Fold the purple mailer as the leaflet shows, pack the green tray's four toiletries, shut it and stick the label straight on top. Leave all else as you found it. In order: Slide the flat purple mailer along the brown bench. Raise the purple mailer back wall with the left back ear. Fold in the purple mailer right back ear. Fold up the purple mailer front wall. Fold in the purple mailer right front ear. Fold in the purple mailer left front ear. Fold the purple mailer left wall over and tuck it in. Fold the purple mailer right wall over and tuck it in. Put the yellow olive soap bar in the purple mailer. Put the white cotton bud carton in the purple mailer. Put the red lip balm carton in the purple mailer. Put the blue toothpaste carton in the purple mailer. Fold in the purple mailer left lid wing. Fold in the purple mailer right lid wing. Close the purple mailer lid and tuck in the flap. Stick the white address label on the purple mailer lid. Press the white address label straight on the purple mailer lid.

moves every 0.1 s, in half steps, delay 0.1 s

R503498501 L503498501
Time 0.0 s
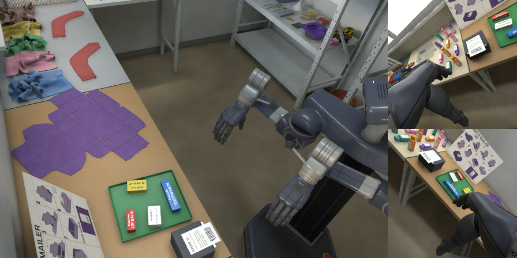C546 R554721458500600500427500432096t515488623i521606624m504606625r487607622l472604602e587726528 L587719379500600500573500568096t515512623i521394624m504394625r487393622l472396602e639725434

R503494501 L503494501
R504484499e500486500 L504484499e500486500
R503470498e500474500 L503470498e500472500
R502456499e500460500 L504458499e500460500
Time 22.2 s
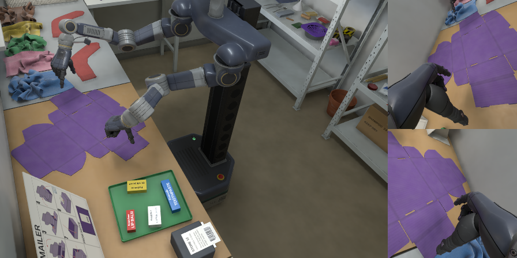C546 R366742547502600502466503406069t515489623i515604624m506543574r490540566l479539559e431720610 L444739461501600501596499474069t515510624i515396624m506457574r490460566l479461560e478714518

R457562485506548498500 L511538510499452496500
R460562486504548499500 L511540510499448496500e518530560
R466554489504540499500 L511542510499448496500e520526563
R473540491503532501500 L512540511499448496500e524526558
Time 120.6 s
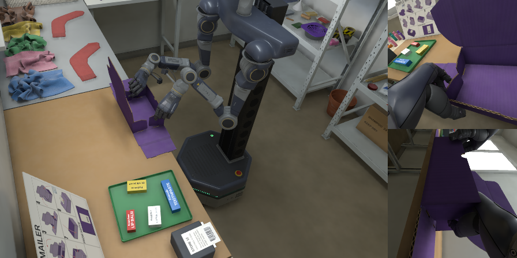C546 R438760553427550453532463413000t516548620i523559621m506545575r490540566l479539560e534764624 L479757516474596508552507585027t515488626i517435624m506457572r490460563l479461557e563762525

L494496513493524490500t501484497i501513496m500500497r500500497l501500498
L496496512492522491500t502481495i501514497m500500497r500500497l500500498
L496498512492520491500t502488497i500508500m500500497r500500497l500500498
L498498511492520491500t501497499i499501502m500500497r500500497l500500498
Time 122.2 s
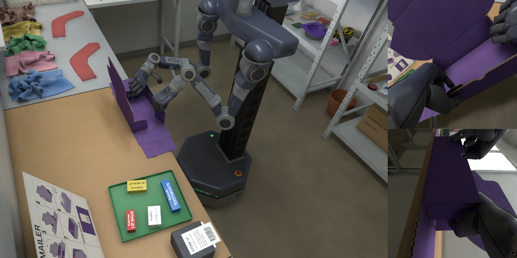C546 R438760554427550453532463413000t516548620i523559621m506544575r490540566l479539560e534764624 L479756524492600497588508547010t515471624i515437625m507456571r490459561l478460556e560761523

Lm499500502r500500502
Lr500500502l501500502
Li499501501m500500502r500500502
L499498503497500499500i500504501r500500502
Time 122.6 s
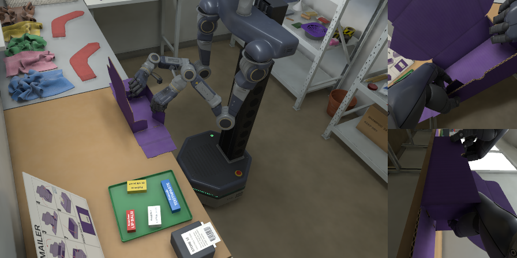C546 R438760554427550453532463413000t516548620i523559621m506544575r490540566l479539560e534764624 L479756524492600497588508548014t515471624i515428624m506456573r490459564l478460558e560761523

Li500506501l500500501
Li500507500m500500501
Li500507500l500501501
hold
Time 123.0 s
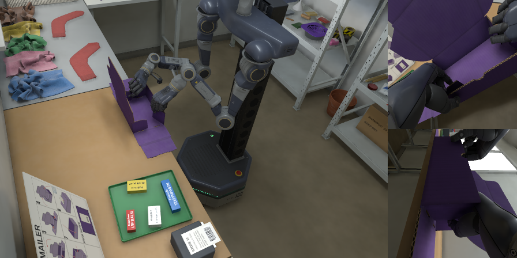C546 R438760554427550453532463413000t516548620i523559621m506544575r490540566l479539560e534764624 L479756524492600496588509547011t514471624i515433626m506457574r490459565l478460559e560761523

Li500505499
Li500504499
Li500504499r500501501l501500500
hold
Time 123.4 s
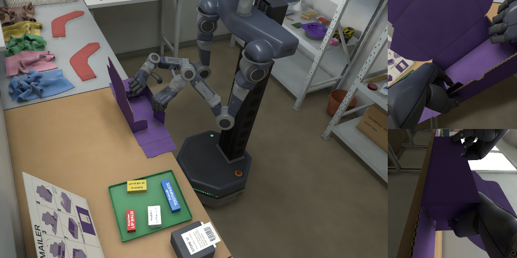C546 R438760554427550453532463413000t516548620i523559621m506544575r490540566l479539560e534764624 L479756524492600496588509547009t515471624i515437625m506456574r490460566l478461560e560761523

hold
hold
Li500501500
L500490500t501508500i500491500
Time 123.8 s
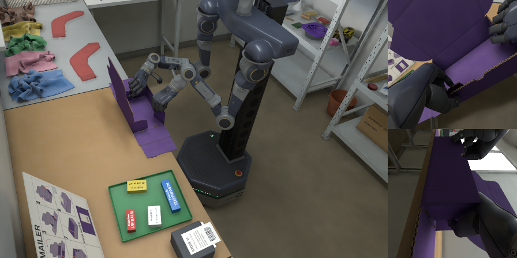C546 R438760554427550453532463413000t516548620i523559621m506544575r490540566l479539560e534764624 L479756524493600496588509547009t515471624i515437625m506456574r490460566l479461560e560761523

L499470498t501516500i500480500
L499458496t500514500i500479499
L503460491500504500500i500484499
L515474476499510503500i500497500
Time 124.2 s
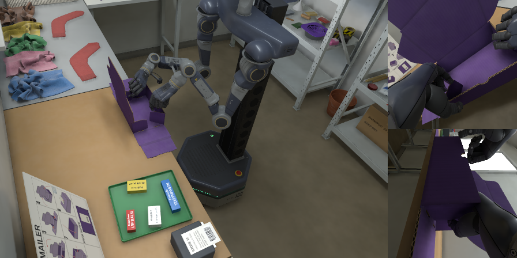C546 R438760554427550452532463413000t516548620i523559621m506544575r490540566l479539560e534764624 L479748522492600496589509545035t515486624i515414625m506456574r490460566l479461560e554759522

L531492456499516503500i500503500
L546504434498522504500i500505500
L558506417499528506500i500503500
L567508406500532507500
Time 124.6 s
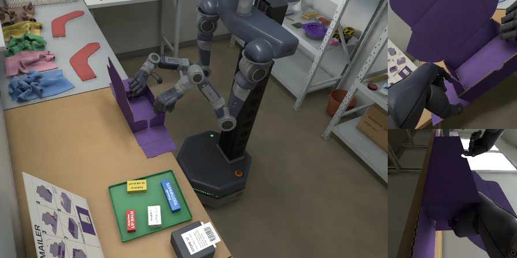C546 R438760554427550453532463413000t516548620i523559621m506544575r490540566l479539560e534764624 L490748507488599497595513529034t515486624i515419625m506456574r490460566l479461560e565762521

L571508401498534508500
L568518403503534508500
L564534408512534511500
L557550412524532515500
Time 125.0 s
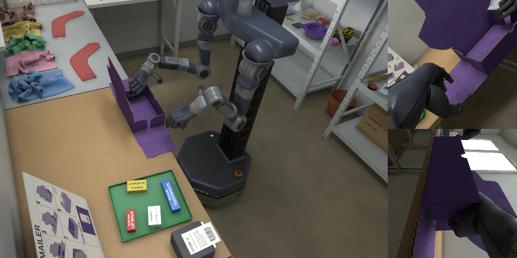C546 R438760554427550453532463413000t516548620i523559621m506544575r490540566l479539560e533764624 L502753488482598504598518508034t515486624i515419625m506456574r490460566l479461560e573763523

L553560417533530517500
L546558427533528517500
L535552441526522514500
L517552460522518512500
